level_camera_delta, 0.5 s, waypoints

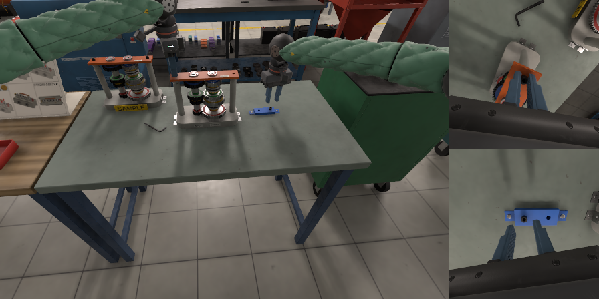R 200 507 781, 0 100 0, -95 0 -31, 30. L -178 359 725, 0 100 0, -31 1 95, 12. Base. Head -6 45. Camera 573, 0 72 69, 100 0 0

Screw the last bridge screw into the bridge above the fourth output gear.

R499542500 L500500500500500500488 B500500500
